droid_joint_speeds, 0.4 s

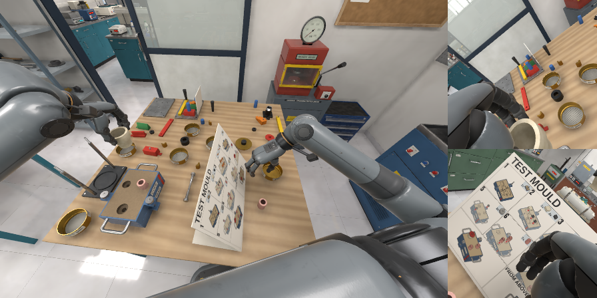R joints -4 63 0 132 94 -79 -47, 397 -235 1044, 0 1 -100, 8 100 1, 49, tips 17 14 124, 27 80 125, 6 80 125, -13 40 66. L joints 35 71 -20 130 64 -81 41, 543 214 1213, 1 0 -100, -97 26 -1, 50, tips 16 -12 124, 26 -78 125, 6 -79 125, -14 -43 56. Torso joints 780. Base. Head -14 49. Camera 126 -20 1532, 64 -16 -75, -25 -97 0

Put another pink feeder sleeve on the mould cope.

[0.11, 0.02, -0.28, -0.15, 0.22, -0.42, -1.03, 0.49, 0.000, 0.000, 0.000, 0.000, 0.000, 0.000, 0.000, 0.000, 0.000, 0.000, 0.000, 0.000, 0.00, 0.00, 0.00, 0.00, 0.00, 0.00, 0.00, 0.63, 0.000, 0.000, 0.000, 0.000, 0.000, 0.000, 0.000, 0.000, 0.000, 0.000, 0.000, 0.000, 0.000, 0.000, 0.000, 0.000, 0.00, 0.00]
